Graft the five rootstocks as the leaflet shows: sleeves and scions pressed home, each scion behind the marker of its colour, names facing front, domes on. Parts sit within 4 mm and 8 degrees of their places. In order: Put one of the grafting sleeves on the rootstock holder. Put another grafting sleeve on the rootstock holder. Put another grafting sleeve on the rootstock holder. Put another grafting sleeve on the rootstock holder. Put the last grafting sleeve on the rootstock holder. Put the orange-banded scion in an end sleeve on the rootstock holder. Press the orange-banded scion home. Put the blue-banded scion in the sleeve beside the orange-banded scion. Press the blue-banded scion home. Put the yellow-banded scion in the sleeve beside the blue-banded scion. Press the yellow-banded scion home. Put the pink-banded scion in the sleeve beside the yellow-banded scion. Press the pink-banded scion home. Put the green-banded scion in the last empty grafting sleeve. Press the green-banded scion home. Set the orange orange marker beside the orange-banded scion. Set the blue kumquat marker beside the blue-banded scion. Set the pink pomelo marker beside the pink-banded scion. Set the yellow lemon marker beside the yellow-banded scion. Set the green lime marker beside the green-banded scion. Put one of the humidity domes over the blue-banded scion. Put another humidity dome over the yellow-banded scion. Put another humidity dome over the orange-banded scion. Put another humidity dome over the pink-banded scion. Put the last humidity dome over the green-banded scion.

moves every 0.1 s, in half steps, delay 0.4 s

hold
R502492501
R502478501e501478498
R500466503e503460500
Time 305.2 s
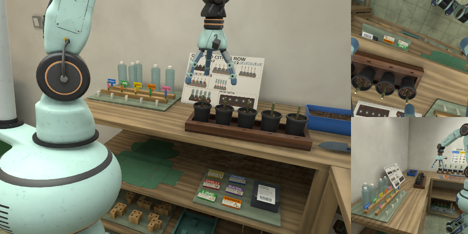C522 R532545449499600500414500551142t500418647i571541647m429541647e458445424

R502468504e506454500
R502484501e506470500
R498498496
hold
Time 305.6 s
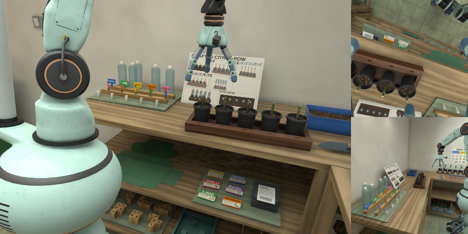C522 R532540449500600500414500551142t500418647i571541647m429541647e458441424

hold
hold
hold
B503500503
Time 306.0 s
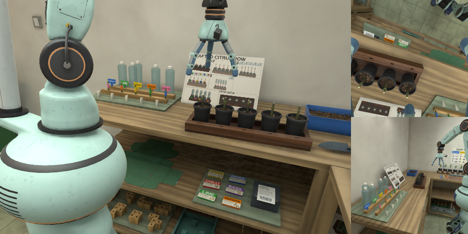C522 R532539449499600500414499551142t500418647i571541647m429541647e459437424

B514501514
B529503529
B542505542
B547506546
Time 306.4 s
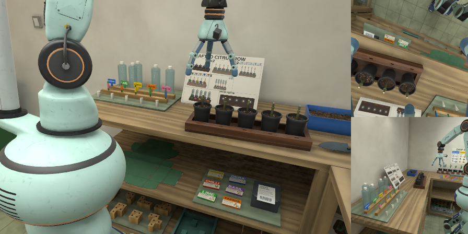C522 R532538450499600500414500551142t500418647i571541647m429541647e459438424

B542505541
B530504529
B513502513
hold
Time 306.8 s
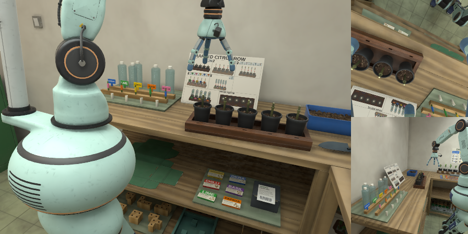C522 R534538475499600500409500541142t500418647i571541647m429541647e464437441

hold
hold
hold
hold
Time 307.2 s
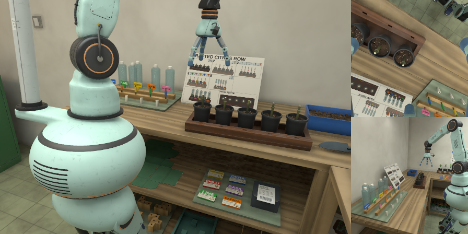C522 R533539488499600499407500536142t500418647i571541647m429541647e466438450

hold
hold
hold
R500500500
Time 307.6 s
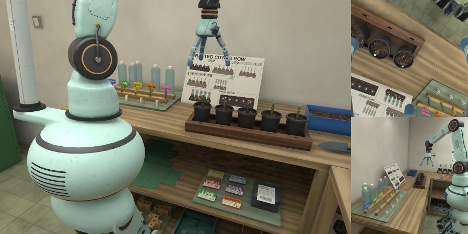C522 R533538487499600500407500536142t500418647i571541647m429541647e465438449

R499500502t500505500i495497500m505497500
R495504506t500512500i490494500m510494500
R491508511i490494500m510494500
R484510518501502498500t500510499i491495499m509495499
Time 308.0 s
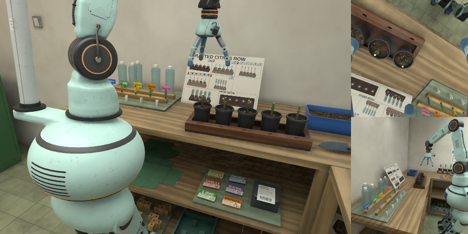C522 R533538487499600500407500536142t500418647i571541647m429541647e465438450

R478514526t500506500i491495500m509495500
R473518532500502497500t500505500i490495500m510495500
R469522536501502496500t500505500i490494500m510494500
R463524542502502494500t500507500i490494500m510494500
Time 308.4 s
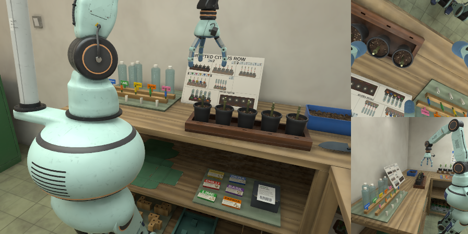C522 R531540489500600500407500537122t500431647i560534647m440534647e465438450

R459528547502504494500t500508500i490494500m510494500
R458530548502504494500t500508500i490494500m510494500
R458530548504504495500t500508500i490494500m510494500
R458530548504504495500t500508500i490494500m510494500
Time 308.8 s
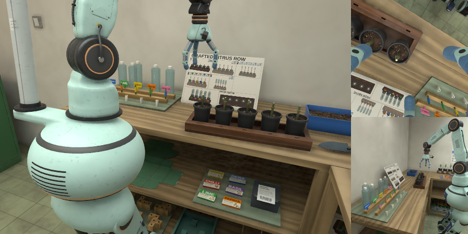C522 R525544497503600500408503538100t500438647i548528647m452528647e463437452

R458530548502506494500t500509500i489494500m511494500
R458532548504506493500t500510500i489494500m511494500
R459532547505504494500t500512500i489494500m511494500
R458532548505504494500t500512500i489494500m511494500
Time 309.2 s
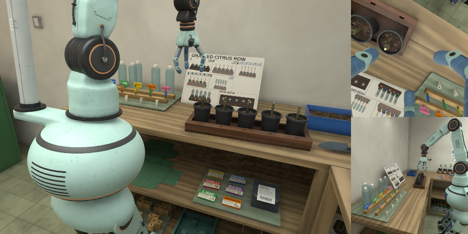C522 R516551508508600502409506541076t500448647i537521647m463521647e462438455

R460530550505506494500t500512500i495497500m505497500
R460532550505506494500t500512500i495497500m505497500
R458530548505504494500t500512500
R458532548505504494500t500504499i493496498m507496498
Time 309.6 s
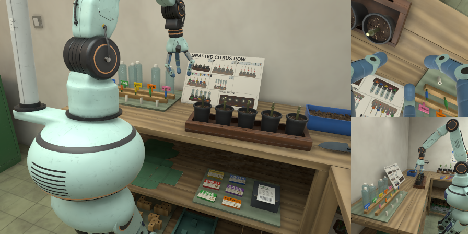C522 R507558518513599504411510545048t500461647i524514647m476514647e462440461

R459532547505506494500t500513495i482489491m518489491
R459532547505506494500t500504499i496497498m504497498
R461532548505504494500t500511496i490494494m510494494
R461534548505504494500t500497503i510506505m490506505
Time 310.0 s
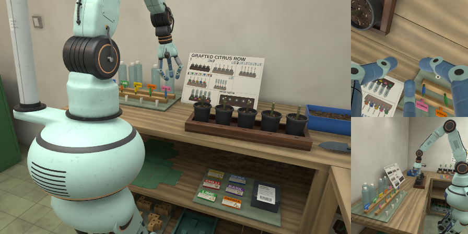C522 R498565529519598506414513549031t500474647i519511647m481511647e461443468

R462536547505504494500
R465538547507504495500
R465540547507504495500
R468542546505504497500i502501500m498501500
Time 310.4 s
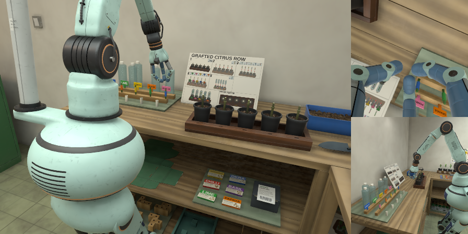C522 R489572539524597508416516552010t500483644i510505642m490505642e459447478

R471544543505504497500
R475546542505504497500
R479544537
R485540529503502497500
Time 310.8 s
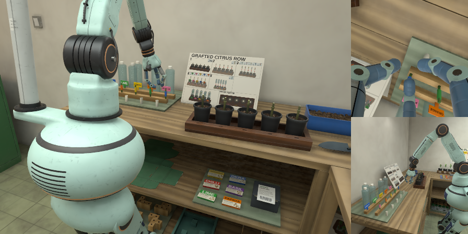C522 R482581549528595511419517556028t500477647i519511647m481511647e456453488

R490538523
R496534517504502498500
R501528511
R503520505
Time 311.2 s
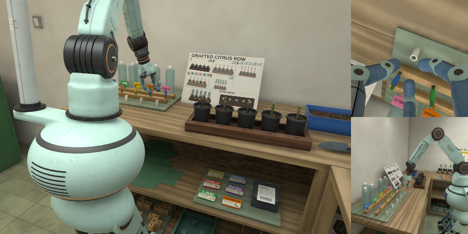C522 R477590557530595513421517558029t500477647i520511647m480511647e454461497

R505516504
hold
hold
R500500500
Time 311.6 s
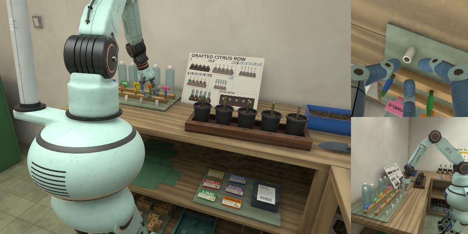C522 R477596560531594514421517559029t500477647i520511647m480511647e454466502

hold
Rt500501500i499500500m501500500
R506506500t500505498i495497498m505497498
R510514501t500501500i499500500m501500500
R514520502t500504499i496498499m504498499
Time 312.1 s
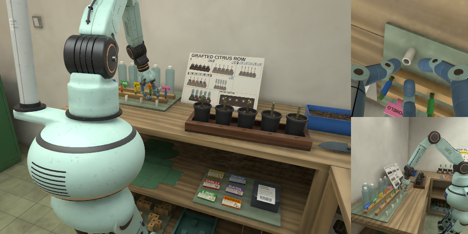C522 R477597560531594514421517559029t500477647i520511647m480511647e454467503

R511524502t500499501i501501501m499501501
R507524501i501500501
R506520500
R503514500
R502512501
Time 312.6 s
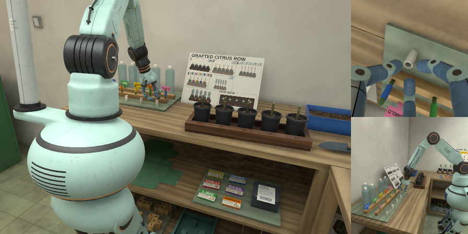C522 R480601561531594514421517559023t500481646i517510646m483510646e456470505

hold
R500502500
hold
Rt500506500i495497500m504497500
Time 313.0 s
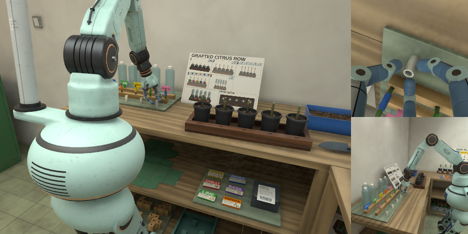C522 R480605561531594514421517559025t500480647i518510647m482511647e457472506

hold
Rt500506500i495497500m504497500
Rt500506500i495497500m505497500
Rt500506500i495497500
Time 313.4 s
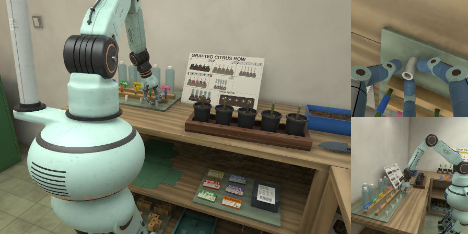C522 R480605561531594514421517559024t500480647i517510647m483510647e457473507

Rt500500499i499500500m505497500
Rt500504498i494497497m504498498
Rt500507496i490495494m508495495
R500496500i491495494m507496495
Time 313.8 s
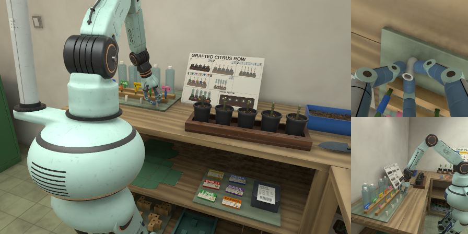C522 R480605561531594514421517559013t500487648i513507648m487507647e457472507

R500490500t500506497i493496496m505497496
R500482500i494496497
R500474500
R500470500t500505498
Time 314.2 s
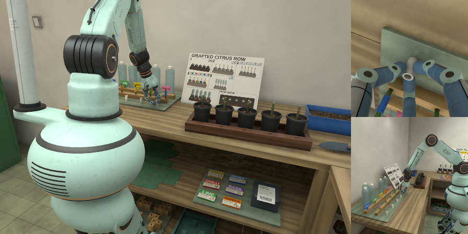C522 R480605561531594514421517559011t500487647i512507647m488507647e457472506

R500472500
R500480500
hold
hold
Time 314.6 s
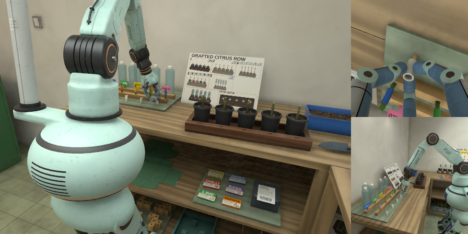C522 R480600561531594514421517559011t500487647i512507647m488507646e456469504

hold
R504486498
R510468495
R524454484
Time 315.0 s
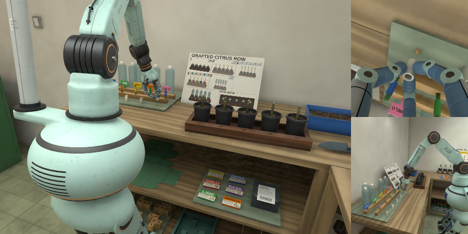C522 R480597561531594514421517559011t500487647i512507647m488507646e456467502

R541446477500502500500
R559442469
R574440461499502502500
R583444456499502502500
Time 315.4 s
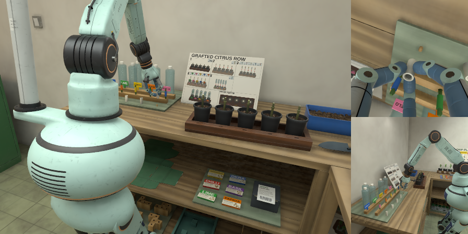C522 R483591559531594514421517559011t500487647i512507647m488507646e457463499

R586452453499502502500
R586458453499504502500
R590460451i494495496m505496498
R591468449497504500500
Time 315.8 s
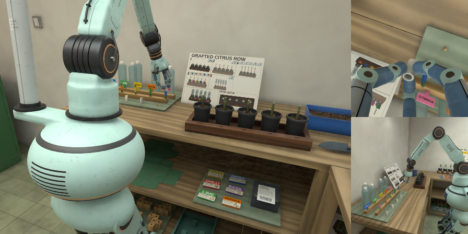C522 R498579551530594514422516560011t500487647i512507647m488507646e463454488

R593472448
R593474451499504502500
R594476449
R591482449499504502500
